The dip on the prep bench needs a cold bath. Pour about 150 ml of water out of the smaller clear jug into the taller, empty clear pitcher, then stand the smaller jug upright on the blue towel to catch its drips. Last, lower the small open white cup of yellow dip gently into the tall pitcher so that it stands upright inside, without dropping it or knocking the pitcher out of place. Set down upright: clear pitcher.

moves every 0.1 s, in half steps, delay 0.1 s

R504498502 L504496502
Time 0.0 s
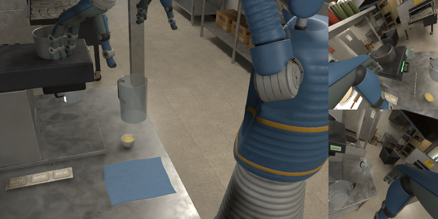C532 R497629652500600500411500546154t526483696i537667699m507668700r478668694e626539684 L442616515500600500589500454154t526517696i537333698m507332700r478331694e564528538

R494504504496502504500
R478516507493504509500
R457534515485508513500
R437552520479510519500
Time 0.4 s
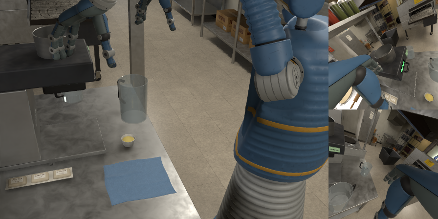C532 R491632653495600495413498549154t526483696i537667699m507668700r478668694e624541685 L442616515500600500589500454154t527517696i537333698m507332700r478331694e564529538

R421564525473514524500
R413574526470514528500
R411576526468516530500
R411576524468516532500
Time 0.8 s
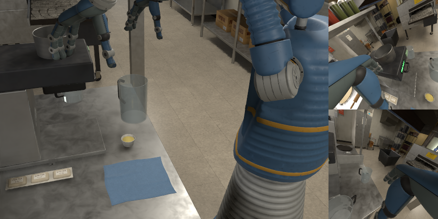C532 R477644656482597481417496555154t526483696i537667698m507668700r478668694e617550691 L442616515500600500589500454154t526517696i537333698m507332700r478331694e564529538

R411576524468518534500
R409576524468518534500
R409580524468518532500
R407580522468516532500e429630553
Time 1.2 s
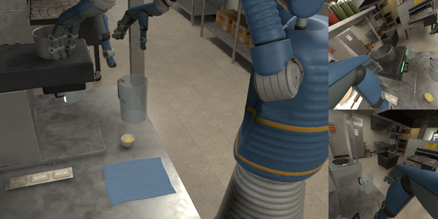C532 R457659660461585464425493565154t526483696i537667698m507668700r478668694e607561696 L442616515500600500589500454154t526517696i537333698m507332700r478331694e564528538

R409580524470518532500e434652560
R409578524470518532500e435656550
R411576524470518532500e436652534
R409576522468518534500e435652518
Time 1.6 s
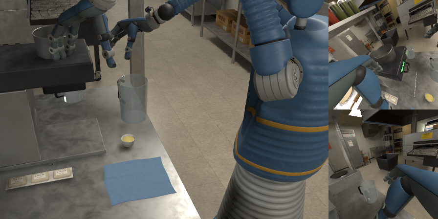C532 R441671663447572456431493572154t526483696i537667698m507668700r478669694e597584704 L442616515500600500589500454154t526517696i537333698m507332700r478331694e564528538

R409578520468518534500e434662508
R407582520466518534500e436674498
R409580520468518532500e435678484
R415574518470518530500e449686479
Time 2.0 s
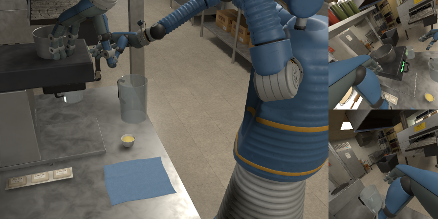C532 R421685666431550448439497579154t526483696i537667698m507668700r478668694e586608704 L442616515500600500589500454154t526517696i537333698m507332700r478331694e564528538

R429564515474518528500e458680473 Le482508503
R447550513479516523500e470656470
R465534510485514517500e474618468
R485516509491510511500
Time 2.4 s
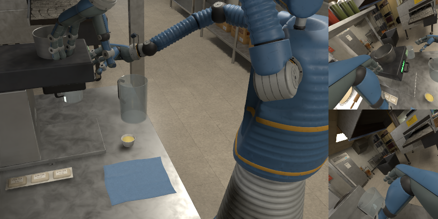C532 R411693668423537448444500583154t526483696i537667698m507668700r478668694e581633700 L442616515500600500589500454154t526517696i537333698m507332700r478331694e564528538

hold
hold
hold
hold
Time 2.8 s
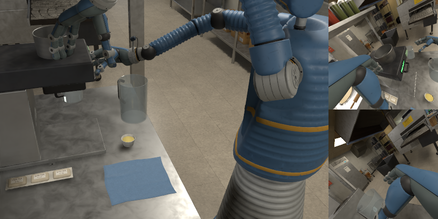C532 R410694669421534449446500584154t526483696i537667698m507668700r478668694e581636700 L442616515500600500589500454154t526517696i537333698m507332700r478331694e564528538

hold
hold
R504492500
hold
